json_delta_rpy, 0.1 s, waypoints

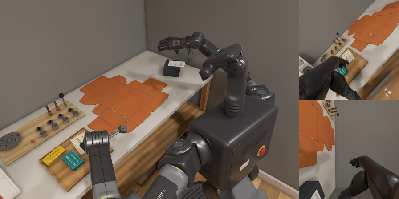R 680 -228 1057, 70 -25 -67, 53 81 25, 96, tips 15 -12 123, 21 106 124, 4 106 125, -13 107 122, -28 104 102. L 325 426 948, 0 0 -100, -100 0 0, 96, tips 15 12 123, 21 -106 124, 4 -106 125, -13 -107 122, -28 -104 102. Base. Camera -208 517 1639, 64 -42 -64, -58 -81 -5

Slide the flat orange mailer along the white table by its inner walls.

{"right": {"position": {"x": -11.0, "y": 37.7, "z": -13.5}, "rotation": {"roll": 11.0, "pitch": 17.0, "yaw": -8.0}, "thumb": {"thumb_x": -0.1, "thumb_y": 0.1, "thumb_z": 0.0}, "index": {"index_x": 0.0, "index_y": -0.1, "index_z": 0.0}, "ring": {"ring_x": 0.0, "ring_y": -0.1, "ring_z": 0.0}, "little": {"little_x": 0.0, "little_y": -0.1, "little_z": 0.0}}, "left": {"position": {"x": -0.1, "y": -0.1, "z": 0.0}}}
